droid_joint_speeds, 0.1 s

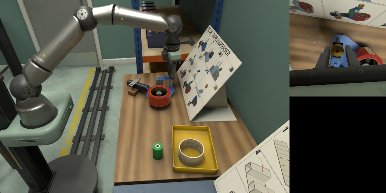R joints -35 50 -50 65 37 79 158, 667 116 106, 0 0 -100, 21 -98 0, 36. Torso joints 391. Base. Camera 539 -724 589, 0 81 -59, 100 -3 -5

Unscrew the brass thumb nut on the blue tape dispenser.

[0.00, 0.00, 0.00, 0.00, 0.00, 0.00, 0.00, 1.00, 0.000, 0.000, 0.000, 0.00]
